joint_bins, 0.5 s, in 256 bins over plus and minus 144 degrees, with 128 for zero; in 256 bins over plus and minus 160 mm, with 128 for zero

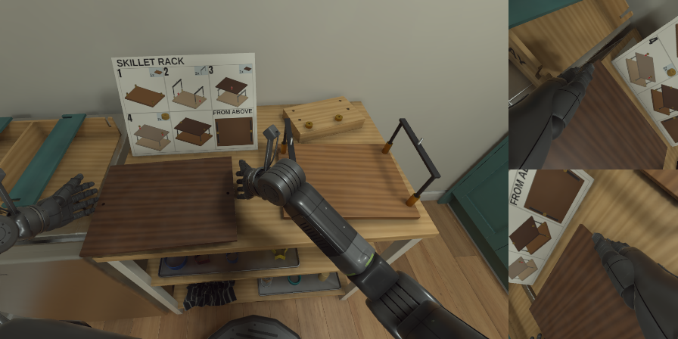R joints 32 4 -51 98 29 -66 129, 434 176 620, 4 96 -26, 59 -24 -77, 28, tips 56 104 74, 27 141 100, 5 153 102, -17 145 97, -39 121 88. L joints -33 32 40 117 69 -54 76, 343 438 611, 63 -70 -34, -47 -69 54, 30, tips 56 -104 74, 27 -143 97, 5 -153 102, -17 -142 102, -39 -121 88. Torso joints 370. Base. Head 10 50. Camera 67 16 1118, 63 11 -77, 17 -99 0

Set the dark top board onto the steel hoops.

128 125 126 126 126 129 129 76 128 128 128 128 128 128 128 128 128 128 128 128 128 128 128 129 127 125 130 124 128 131 80 128 128 128 128 128 128 128 128 128 128 128 128 128 128 128 128 128 128 128 128 128
